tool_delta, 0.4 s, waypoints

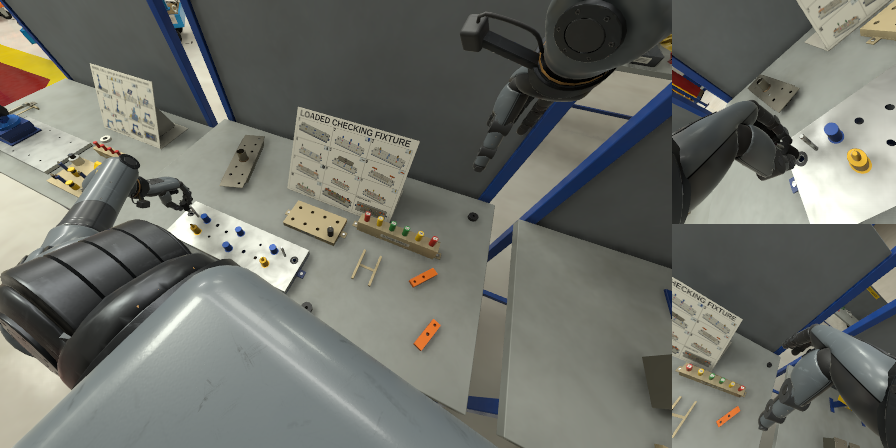R 243 241 314, 0 100 0, 55 0 83, 96, tips 17 -13 122, 29 106 124, 6 107 125, -18 107 121. L -520 646 508, 1 100 0, -43 0 -90, 13, tips 17 -31 123, 25 -62 125, 6 -60 124, -13 -42 57. Base. Camera 728, 0 83 55, 100 0 0

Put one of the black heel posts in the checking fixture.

R500500500 L500501504500500500487t502485496i499509498m500507497r500501501 B500500500
